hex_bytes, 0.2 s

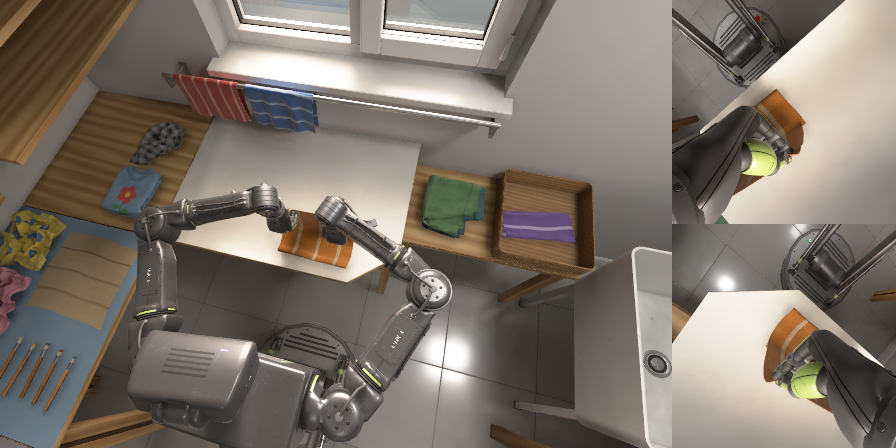R -34 955 406, 17 70 69, -19 71 -68, 0, tips 13 44 124, 22 46 124, 4 52 126, -13 47 122, -28 49 109. L -230 956 451, 18 71 69, 18 -71 68, 0, tips 10 -43 124, 18 -50 125, 2 -49 127, -13 -47 122, -28 -49 110. Base. Camera 1887, -6 92 39, 100 7 0

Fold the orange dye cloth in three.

7F7888787800800800FFA8008008008008008008008008008008008008008008008027987A5800800800FFF800800800800800800800800800800800800800800800800800800
